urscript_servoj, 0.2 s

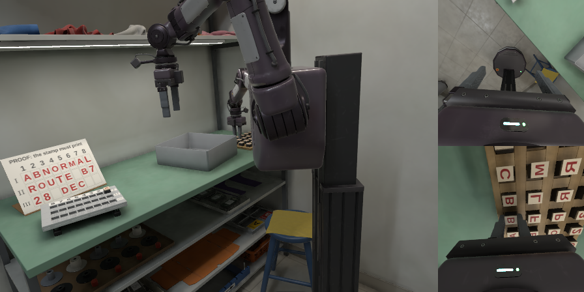R joints -48 108 -38 40 -7 62 -134, 224 -835 32, -1 0 -100, -80 61 1, 26. L joints 166 9 -125 105 -49 68 -172, 375 8 344, 0 0 -100, 0 -100 0, 110. Torso joints 667. Base. Camera 138 871 469, 11 -95 -27, -99 -9 -8
servoj([-0.8380, 1.8930, -0.6562, 0.6906, -0.1202, 1.0876, -2.3441]) # right
rq_move(196) # right
servoj([2.8986, 0.1636, -2.1734, 1.8278, -0.8533, 1.1795, -3.0089]) # left
rq_move(0) # left
set_torso([0.667])
set_base([0.000, 0.000, 0.0000])

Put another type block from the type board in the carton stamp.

servoj([-0.7732, 1.9124, -0.7130, 0.7070, -0.1338, 1.1004, -2.3542]) # right
rq_move(212) # right
servoj([2.8990, 0.1649, -2.1735, 1.8291, -0.8533, 1.1790, -3.0091]) # left
